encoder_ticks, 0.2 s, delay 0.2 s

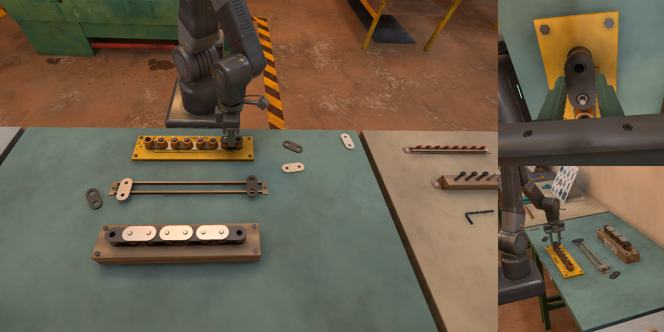R joints -40 18 124 0 38 -50, 306 123 58, 0 0 -100, 100 1 0, 33. Torso joints 441. Base. Camera 837 140 626, -60 5 -80, 2 100 5
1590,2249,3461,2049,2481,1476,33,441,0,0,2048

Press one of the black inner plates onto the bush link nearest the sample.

1590,2241,3458,2049,2494,1476,0,441,0,0,2048
